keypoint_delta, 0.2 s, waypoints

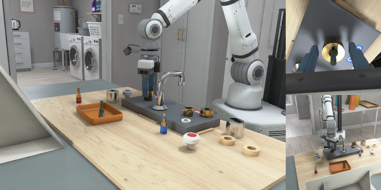R 27 242 968, 1 100 0, 33 -1 94, 56. Camera 1117, 1 26 97, 100 -3 0

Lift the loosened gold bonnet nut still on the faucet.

R500500500513500538486501462
